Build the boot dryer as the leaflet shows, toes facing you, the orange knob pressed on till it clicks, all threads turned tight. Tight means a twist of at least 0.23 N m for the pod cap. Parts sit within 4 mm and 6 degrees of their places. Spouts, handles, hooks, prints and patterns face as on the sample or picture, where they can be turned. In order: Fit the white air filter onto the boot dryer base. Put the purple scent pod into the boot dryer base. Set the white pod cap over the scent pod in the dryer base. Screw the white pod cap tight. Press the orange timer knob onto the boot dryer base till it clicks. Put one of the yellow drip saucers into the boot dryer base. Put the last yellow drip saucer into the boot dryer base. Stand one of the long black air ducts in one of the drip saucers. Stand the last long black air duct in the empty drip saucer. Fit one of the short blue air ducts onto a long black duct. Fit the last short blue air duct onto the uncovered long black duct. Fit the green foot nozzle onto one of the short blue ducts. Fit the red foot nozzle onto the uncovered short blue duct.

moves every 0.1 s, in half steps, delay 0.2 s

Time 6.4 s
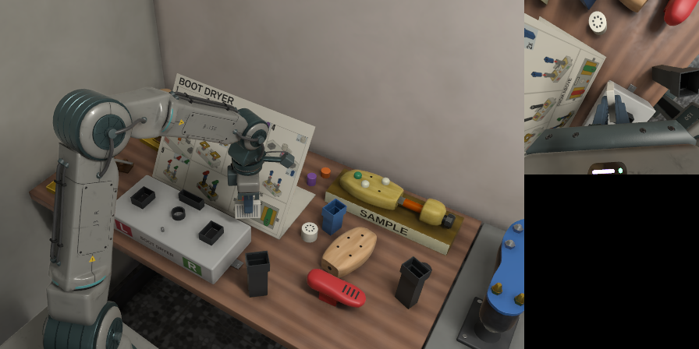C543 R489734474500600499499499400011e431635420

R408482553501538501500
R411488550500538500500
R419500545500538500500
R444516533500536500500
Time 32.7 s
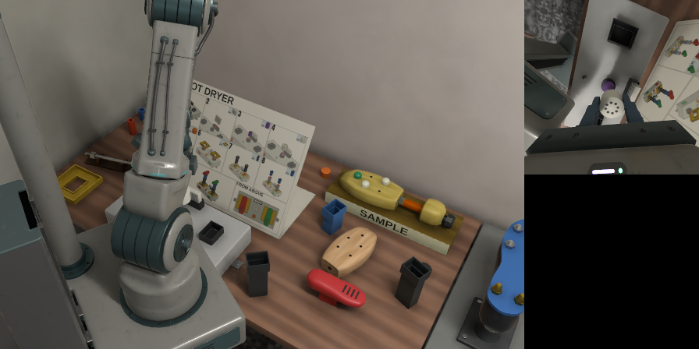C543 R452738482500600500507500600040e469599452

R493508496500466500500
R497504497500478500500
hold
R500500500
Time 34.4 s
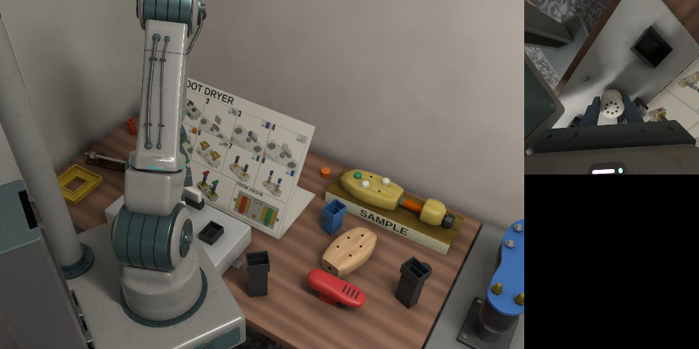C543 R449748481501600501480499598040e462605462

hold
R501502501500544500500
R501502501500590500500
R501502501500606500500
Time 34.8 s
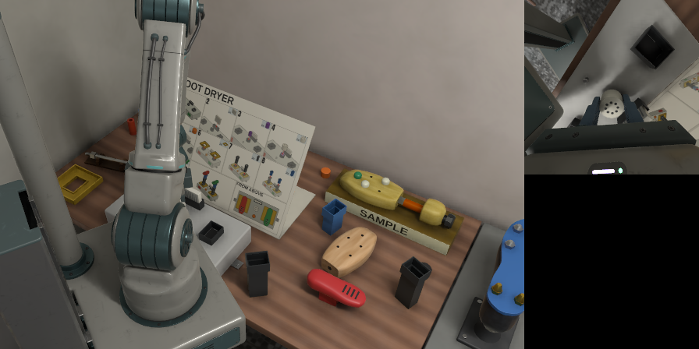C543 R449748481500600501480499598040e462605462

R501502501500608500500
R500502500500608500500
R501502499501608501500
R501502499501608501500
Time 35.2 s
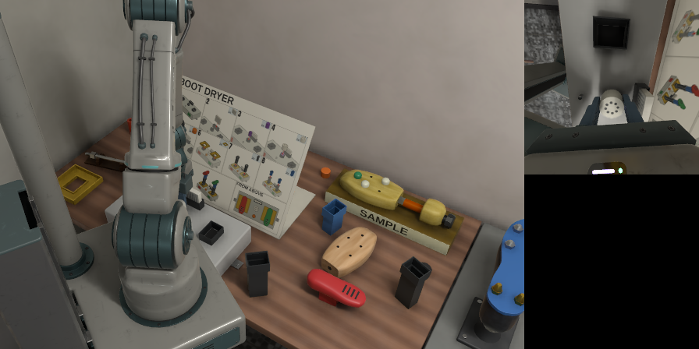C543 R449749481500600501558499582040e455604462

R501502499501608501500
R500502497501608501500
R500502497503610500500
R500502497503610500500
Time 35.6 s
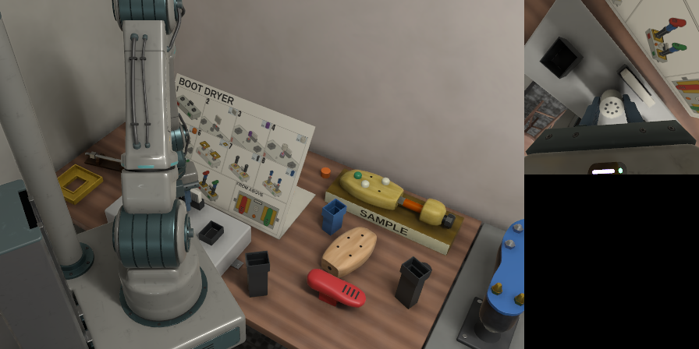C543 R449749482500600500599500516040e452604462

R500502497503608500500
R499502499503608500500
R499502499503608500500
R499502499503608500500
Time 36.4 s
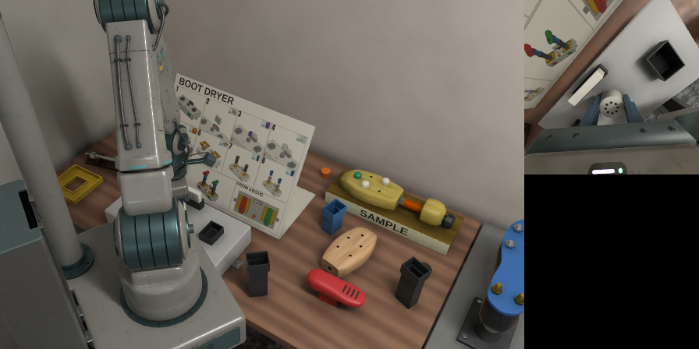C543 R450749481500600500522500402040e445605461

R497502500503608500500
R497502500501608499500
R497502503501602499514
R497502503503564500500
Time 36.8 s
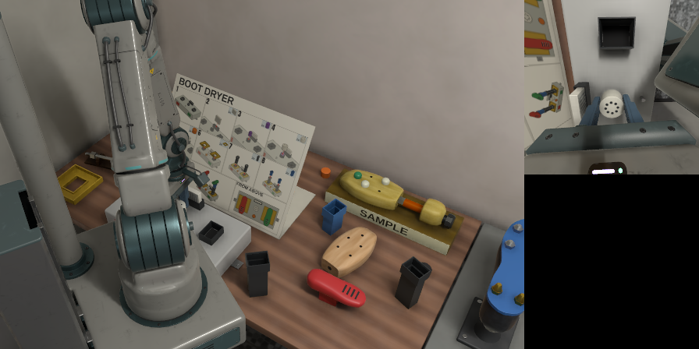C543 R450749481500600500437500422040e438606461

R499502501501524499500
R501500499
R501500499501492499500
R499500499500454500500
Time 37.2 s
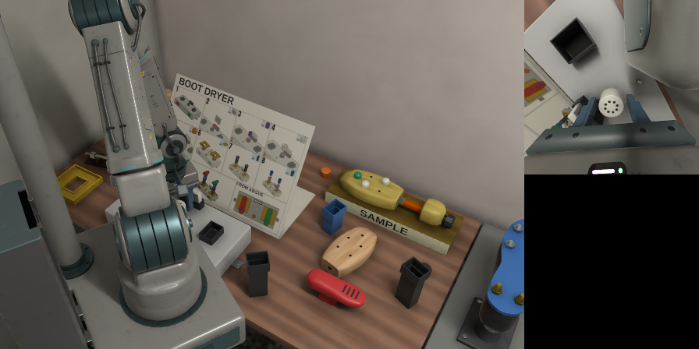C543 R449749481500600501412500452054e436606461

R500500500499416499500
R500500500499398499500
R500500500500396500500
R501498501500396500500
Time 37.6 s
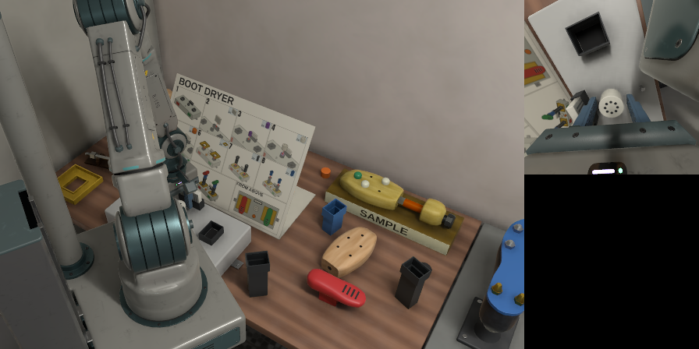C543 R449749481501600501440501420054e439605461

R501498501500396500500
R497500500500396500500
R500500500499396499500
R500500500499396499500
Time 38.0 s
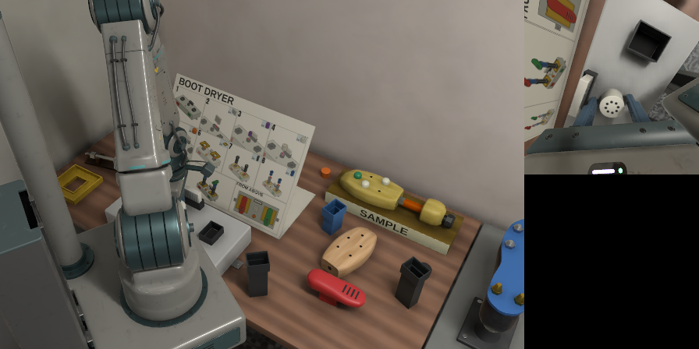C543 R449749481500600501514501401054e446605462

R500500500500396500500
R500500500500396500500
R500500500499396499500
R499500499499396499500
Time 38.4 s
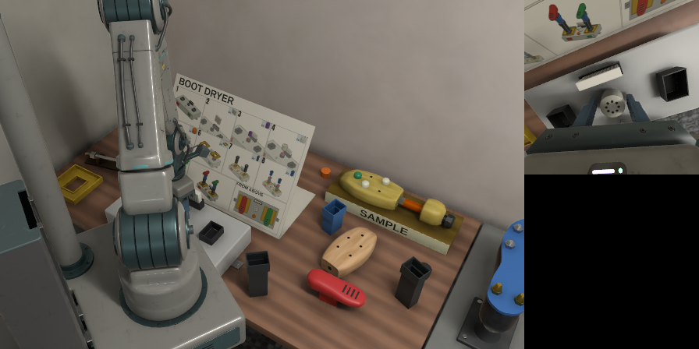C543 R450749481500600502580501441054e449605462

R499500499499398499500
R501500499500398500500
R500498500500396500500
R500500500499396499500
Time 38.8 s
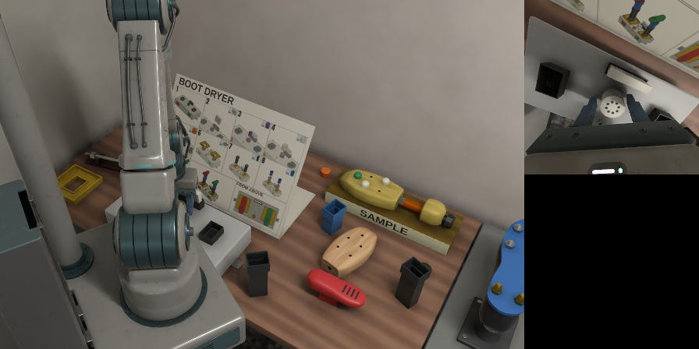C543 R449749481501600501600499505054e451605462

R497500500499396499500
R499500499500396500500
R501500499500396500500
R501500499500396500500
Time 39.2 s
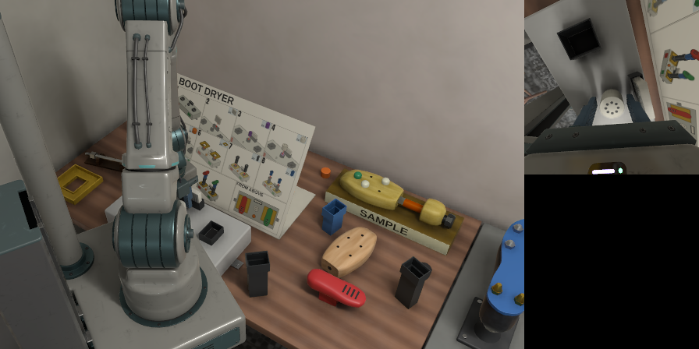C543 R449749481501600501559499581054e455605462

R500500500500396500500
R499498499500396500500
R499498499500396500500
R501500499500396500500e527504501
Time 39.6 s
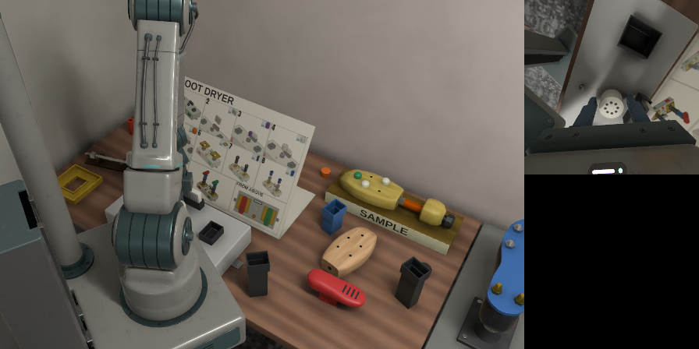C543 R449749481500600501484499599054e461605463

R503500500500396500500
R500500500501396499500
R500500500501404499500
R500500500500440500500
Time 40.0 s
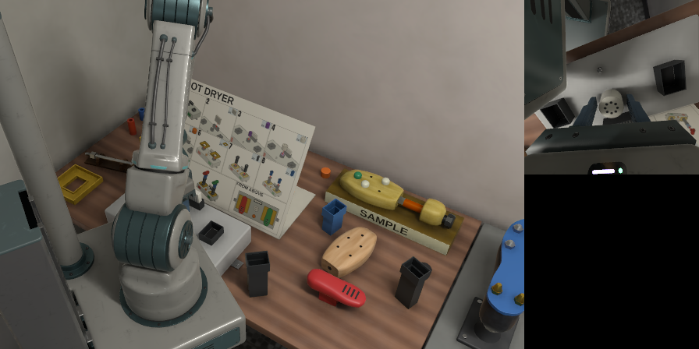C543 R449749481500600501418500558054e468606463

hold
R500500500500498500500
R499500499500500500483
hold
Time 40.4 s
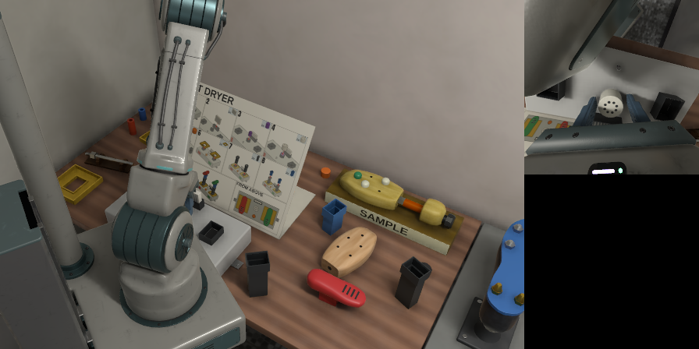C543 R449749481500600501403500525054e471607463

hold
hold
R497498500501508501500
R497500500500544500496
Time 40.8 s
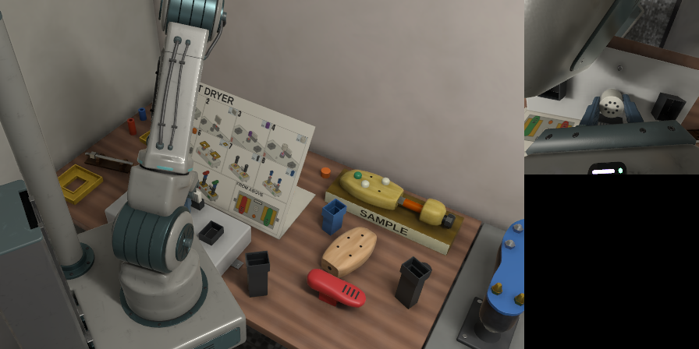C543 R450749481501600501403501524040e471607463

R497500500499584501500
R497500500501604501500
R497500500501606501500
R499500501501606501500
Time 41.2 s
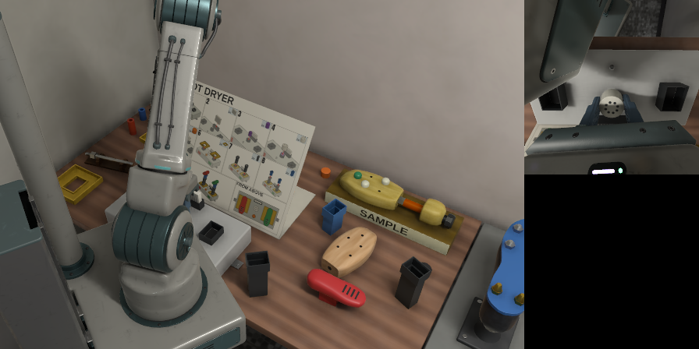C543 R450749481501600501421500562040e465606463

R499500501501606501500
R499500501501606501500
R499500501501606501500
R499500501501606501500
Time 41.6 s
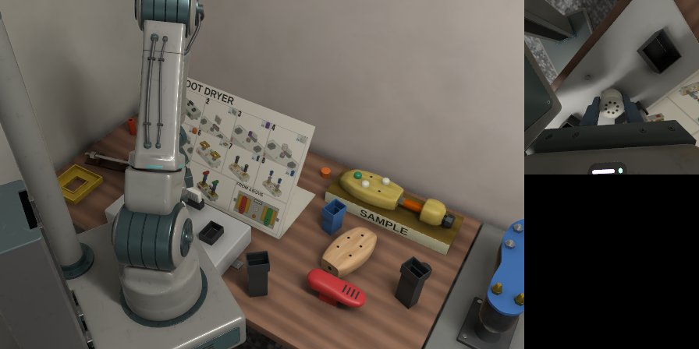C543 R449749481501600500479500598040e461605463

R499500501503604500500
R499500501503604500500
R500500500503604500500
R500500500503604500500
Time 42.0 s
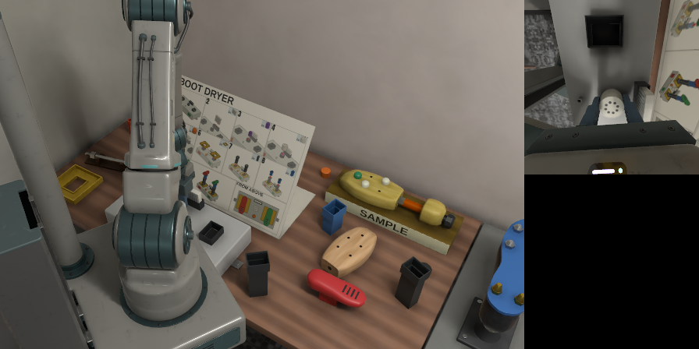C543 R449750481500600500563500578040e455605463

R500500500503606500500
R500500500503606500500
R500500500501604499500
R500500500501604499500
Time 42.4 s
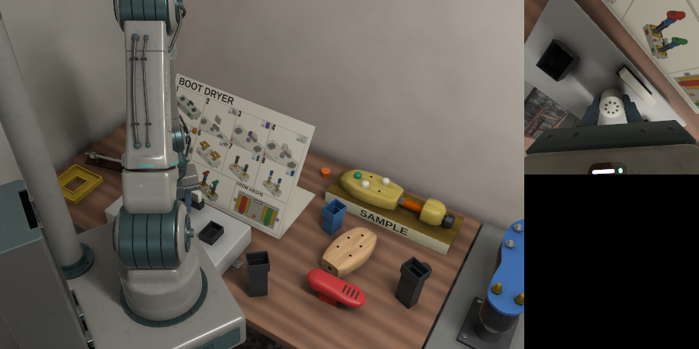C543 R450750481500600500600500509040e452605463

R500500500503604497500
R500500500501604499500
R500500500501604499500
R500500500501604499500
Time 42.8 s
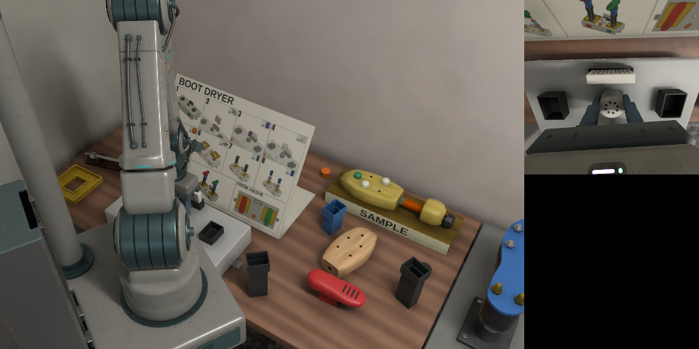C543 R450750481499600500583501444040e450605462

R499500499501604499500
R499500499500604497500
R499500499500604497500
R499500499500604500500
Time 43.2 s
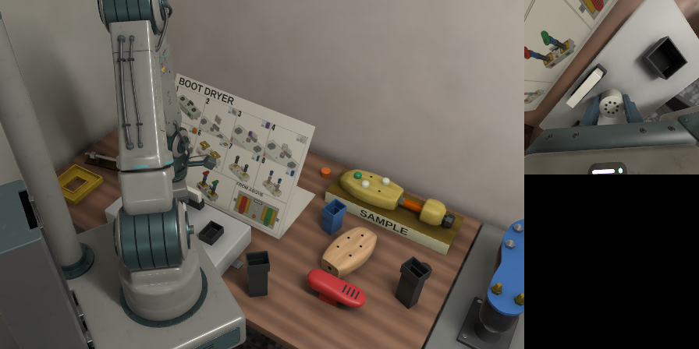C543 R450750481500600501509501400040e445605462

R500500500500596500500
R500500500500560500500
R499500501500522500500
hold
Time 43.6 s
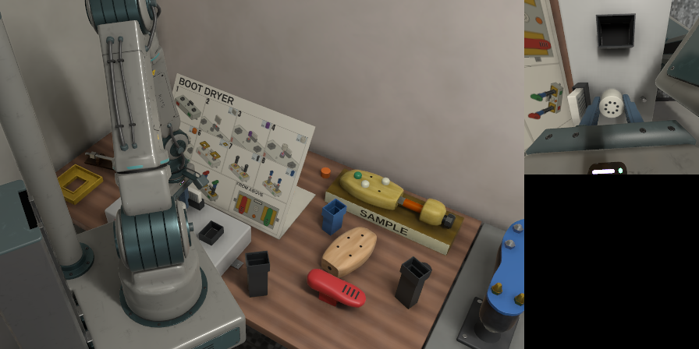C543 R450750481500600501441501420040e441606462

hold
R499500501500542500500
R499500501500580500500
R499500501500560500500
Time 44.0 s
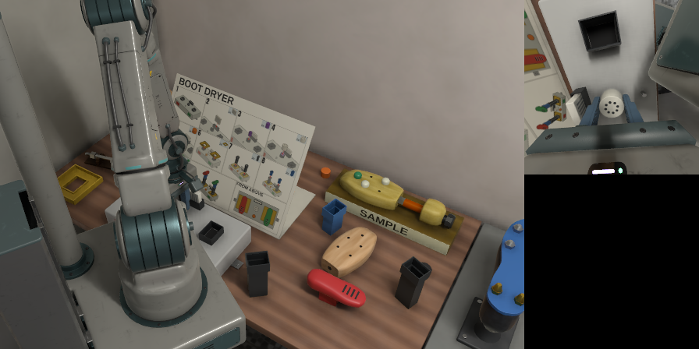C543 R450750481500600501434501425040e439606462

R499500501500526500500
hold
hold
R500500500500506500515
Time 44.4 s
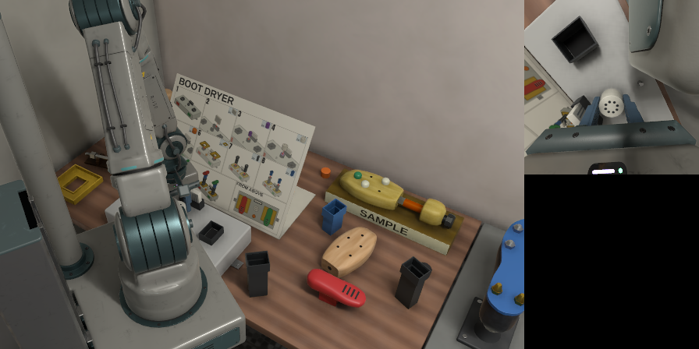C543 R449750481500600501414501449040e435607461

hold
hold
hold
hold
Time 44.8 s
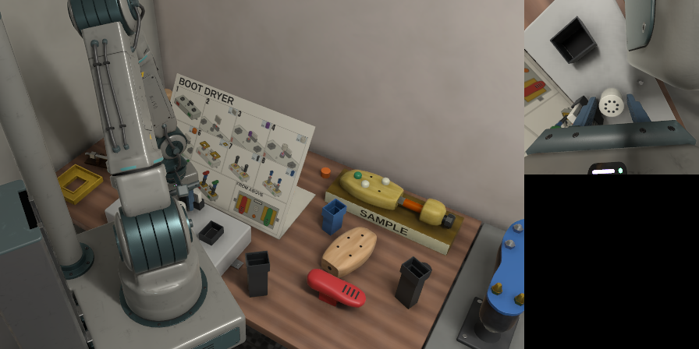C543 R449750481500600501413501451055e435607461

hold
R500476500
R504448501
R514426502500492500500
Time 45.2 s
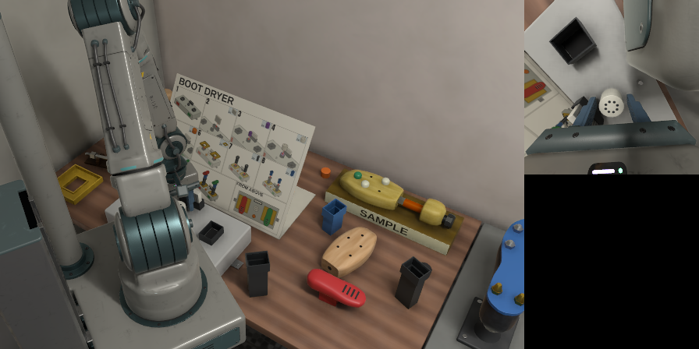C543 R450748481500600501412501452055e434606459

R531416508500482500500
R549414516500474500500
R556414520500468500500
R560416524500464500500
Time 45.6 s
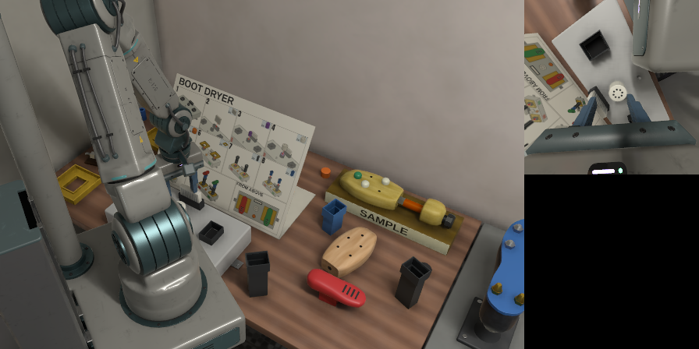C543 R456731483500600501419501442055e433596444

R564420528500464500500
R569424532499464499500
R570428536499464499500
R572434538500464500500
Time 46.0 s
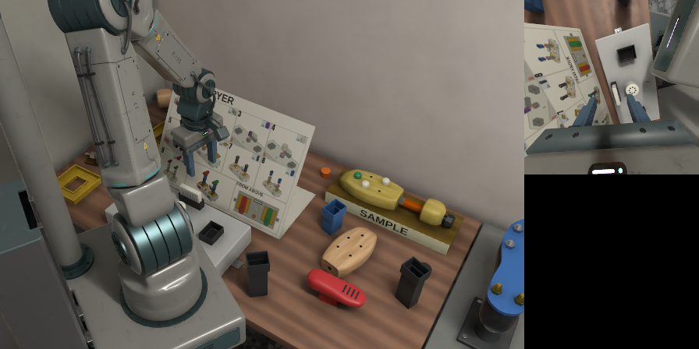C543 R468715488500600501434501425055e439591436

R576438539500464500500
R579444542500464500500e518506522
R580450546500464500500
R582458550500464500500
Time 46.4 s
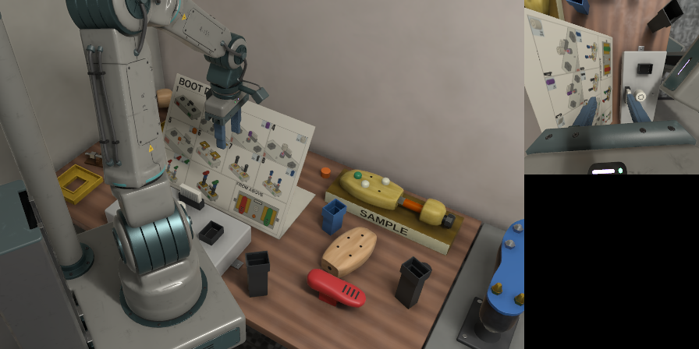C543 R486699497500600501460500408055e448590436

R586466551500464500493
R588476553500464500500
R588486556501464499500
R588500559501464499500
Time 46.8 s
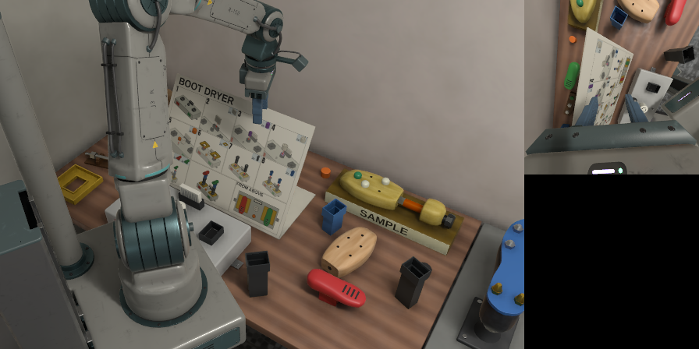C543 R505691508499600500487500401048e454595447

R589514557500464500500
R585532556500464500500e554558571
R579546553501464499500
R569560549501464499500
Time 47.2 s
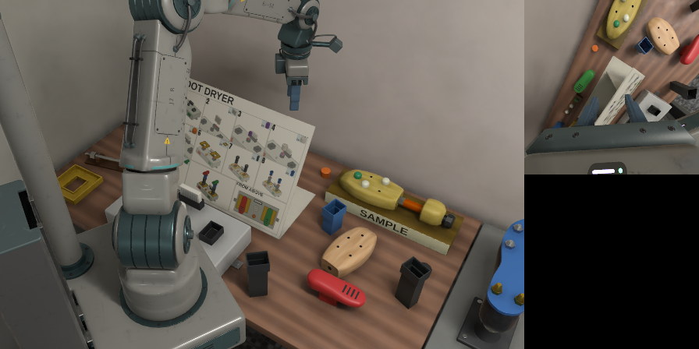C543 R524694521499600500514500401048e465606462

R563572544501466499500
R552584538503466500500
R542590531503464500500
R535596525501464499500
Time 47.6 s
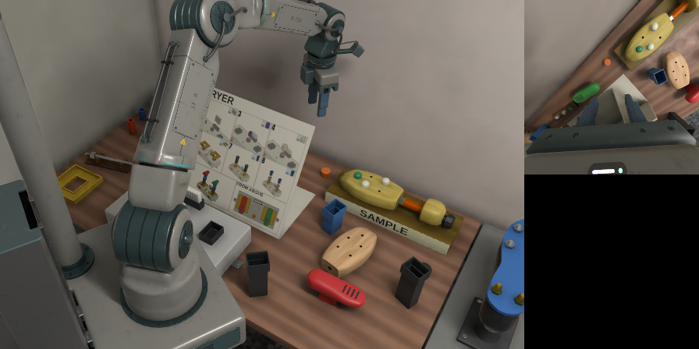C543 R537709531499600500540500408048e478620473

R527600520501464499500
R519602515500466500500
R513602510500472500500e525562526
R509600505501482499500
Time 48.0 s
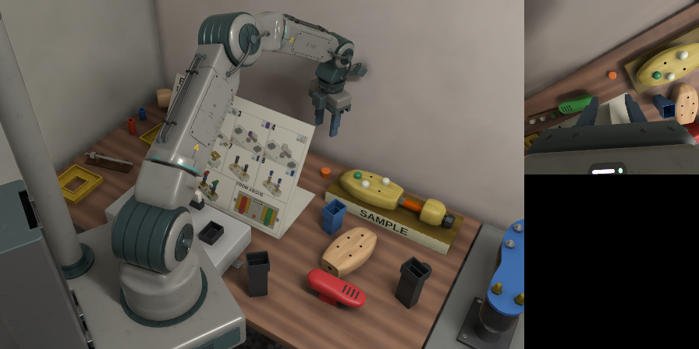C543 R543728535500600500561500420048e486630478

R504592501
R501572499
R497550497
R497524497
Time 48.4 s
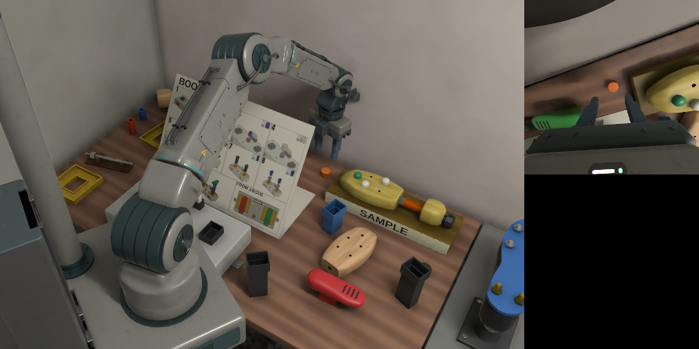C543 R545750536500600500569500428048e491645484

R499506499
hold
hold
R500500500
hold
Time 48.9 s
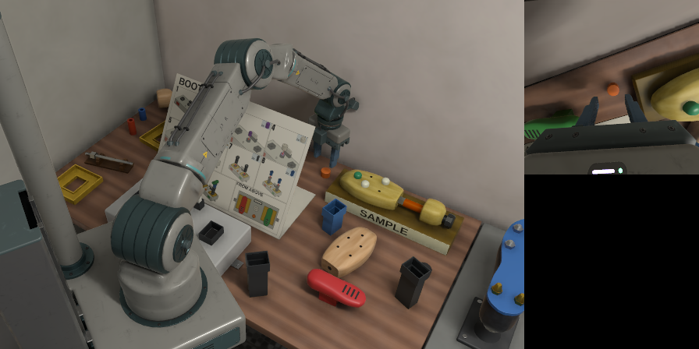C543 R544753536500600500569500428048e492646485

R503508500
R507520501
R510532501
R508540500
R506538500
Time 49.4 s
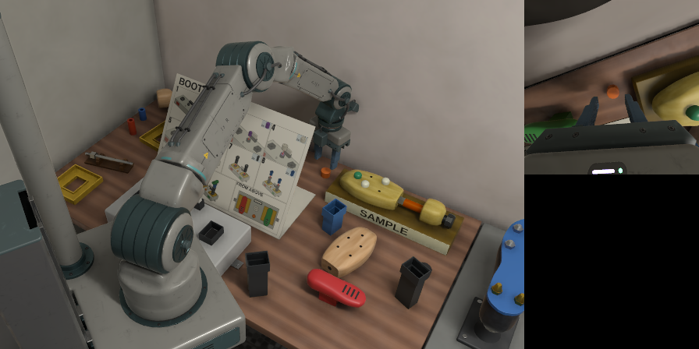C543 R546758536500600500569500427048e493650485

R501536499
R500526500
R500516500
R500508500500500500474
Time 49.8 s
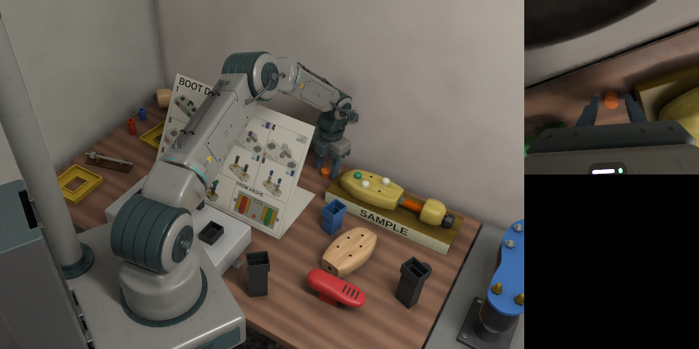C543 R546765536500600500569500428048e495655486

hold
R500504500
R500502500
hold
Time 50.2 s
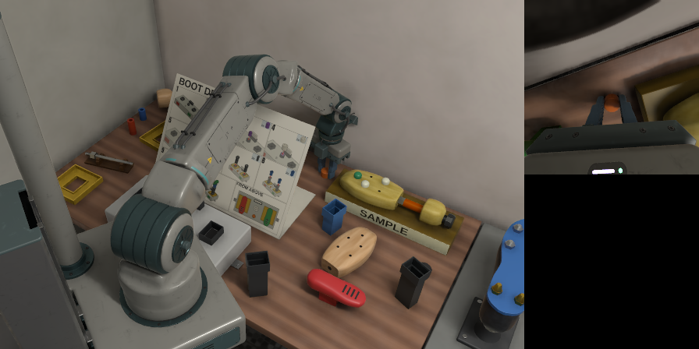C543 R546766536500600500569500428027e495656486

R500502500500500500494
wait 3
R500478500500500500490
R499452499
R497422500500496500500
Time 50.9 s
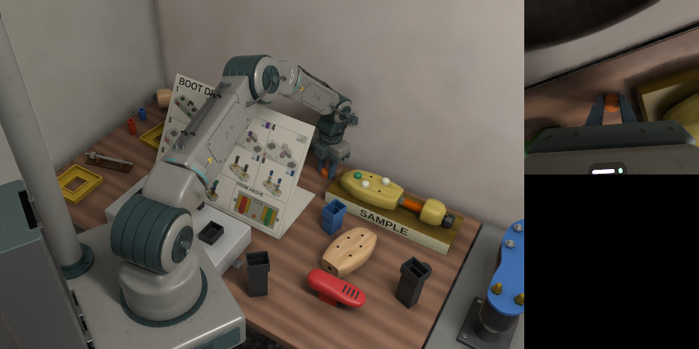C543 R546765536500600500569500428027e495655486

R494406500500494500500e478440488
R490398499500492500500
R484396499500492500500
R482394499500494500500
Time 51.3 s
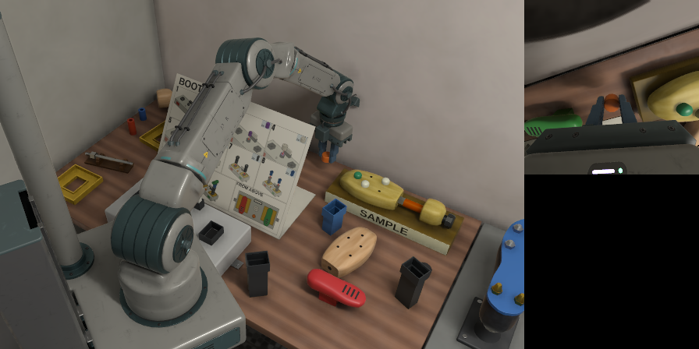C543 R546749536500600500571500430026e492646484

R474396498499494501500
R467398499497492500500
R462400500499492501500
R456404500500492500500
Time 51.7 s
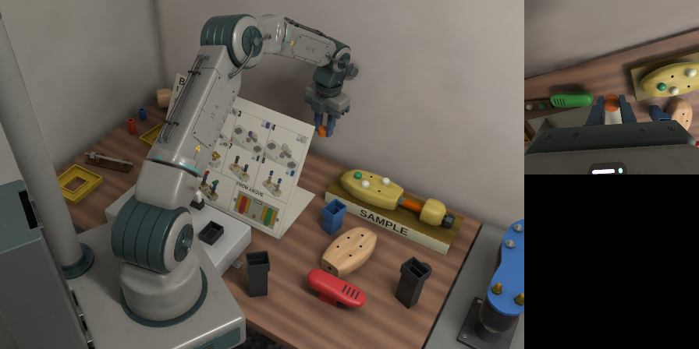C543 R540723536500600500575500434026e485628477

R455406498500494500500e458450474
R450414497500494500500
R450424500499492501500
R459442500499492501500
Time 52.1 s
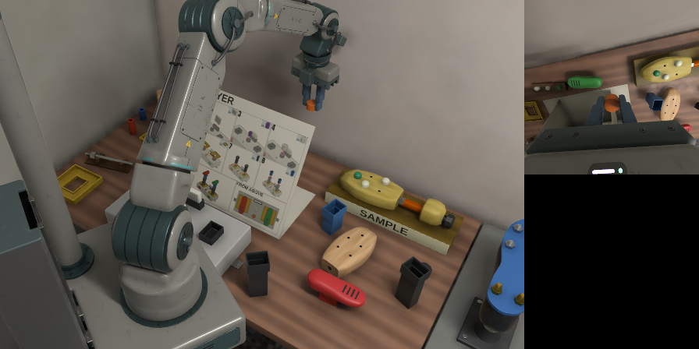C543 R530703535500600501579500438026e476616471

R470460499500494500500
R484480499500496500500
hold
hold
